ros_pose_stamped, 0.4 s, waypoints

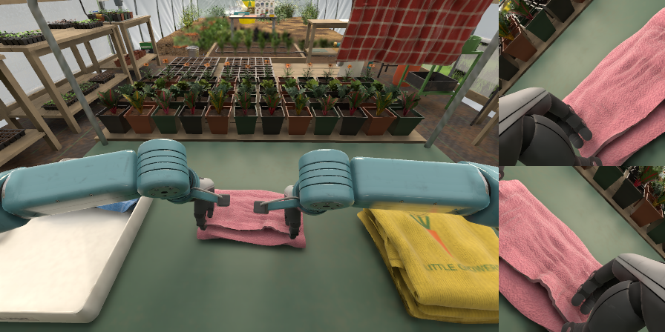R 480 -95 44, -17 -1 -98, 98 -7 -17, 22, tips 15 28 124, 21 65 125, 4 65 125. L 502 101 44, -17 1 -99, -98 7 17, 22, tips 15 -28 124, 21 -65 125, 4 -65 125. Base. Head 0 40. Camera 205 0 452, 77 0 -64, 0 -100 0
right_pose: {position: {x: 0.4799, y: -0.0947, z: 0.0437}, orientation: {x: -0.729, y: -0.679, z: 0.066, w: 0.056}}
right_gripper: {position: 0.0223}
right_thumb: {thumb_x: 0.0151, thumb_y: 0.0281, thumb_z: 0.1243}
right_index: {index_x: 0.0211, index_y: 0.0654, index_z: 0.1252}
right_middle: {middle_x: 0.0042, middle_y: 0.0654, middle_z: 0.1252}
left_pose: {position: {x: 0.5019, y: 0.1010, z: 0.0444}, orientation: {x: 0.679, y: -0.729, z: -0.060, w: 0.060}}
left_gripper: {position: 0.0224}
left_thumb: {thumb_x: 0.0149, thumb_y: -0.0278, thumb_z: 0.1244}
left_index: {index_x: 0.0208, index_y: -0.0651, index_z: 0.1250}
left_middle: {middle_x: 0.0043, middle_y: -0.0653, middle_z: 0.1250}
base: {forward: 0.0000, left: 0.0000, turn_left: 0.000}
head: {pan: 0.000, tilt: 0.699}

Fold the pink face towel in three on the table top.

right_pose: {position: {x: 0.4804, y: -0.0947, z: 0.0301}, orientation: {x: -0.730, y: -0.678, z: 0.065, w: 0.056}}
right_gripper: {position: 0.0227}
right_thumb: {thumb_x: 0.0152, thumb_y: 0.0276, thumb_z: 0.1241}
right_index: {index_x: 0.0211, index_y: 0.0653, index_z: 0.1252}
right_middle: {middle_x: 0.0042, middle_y: 0.0659, middle_z: 0.1252}
left_pose: {position: {x: 0.5020, y: 0.1014, z: 0.0302}, orientation: {x: 0.679, y: -0.729, z: -0.057, w: 0.063}}
left_thumb: {thumb_x: 0.0150, thumb_y: -0.0279, thumb_z: 0.1244}
left_index: {index_x: 0.0207, index_y: -0.0659, index_z: 0.1257}
base: {forward: -0.0001, left: 0.0000, turn_left: 0.000}
